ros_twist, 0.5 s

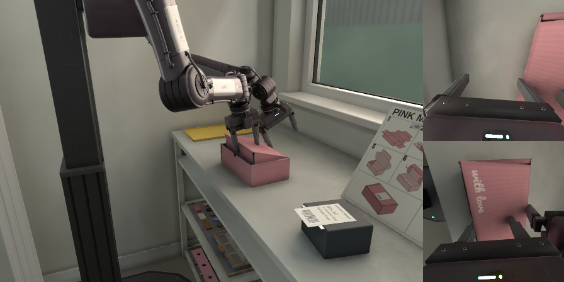R 421 1 102, 20 1 -98, 98 4 20, 68. L 576 17 106, 43 1 -90, -90 -3 -43, 110. Base. Camera -40 -933 477, 31 89 -32, 94 -34 -3

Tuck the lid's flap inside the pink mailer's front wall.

right_twist: {linear: {x: 0.000, y: 0.000, z: 0.001}, angular: {x: 0.00, y: -0.01, z: 0.00}}
right_gripper: {position: 0.088}
left_twist: {linear: {x: 0.001, y: 0.001, z: -0.001}, angular: {x: 0.00, y: 0.00, z: 0.00}}
left_gripper: {position: 0.110}
cmd_vel: {linear: {x: 0.000, y: 0.000}, angular: {z: 0.000}}
